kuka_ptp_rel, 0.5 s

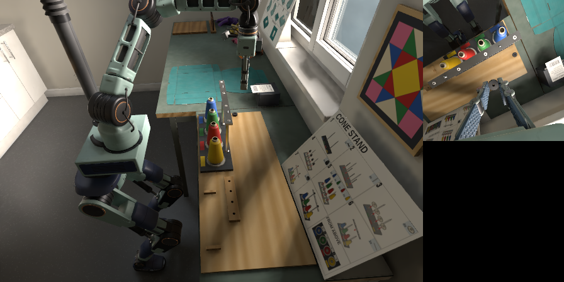R joints -63 46 -86 84 46 92 -6, 514 123 275, 0 1 -100, 23 97 1, 25. Torso joints 276. Base. Camera 352 -696 727, 2 74 -67, 100 -6 -3

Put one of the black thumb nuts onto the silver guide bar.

PTP_REL {A1 -2.46, A2 -3.29, A3 2.27, A4 1.41, A5 -3.53, A6 -2.09, A7 -16.79}
GRIP(17.8)
SET_torso({t1 0.9})
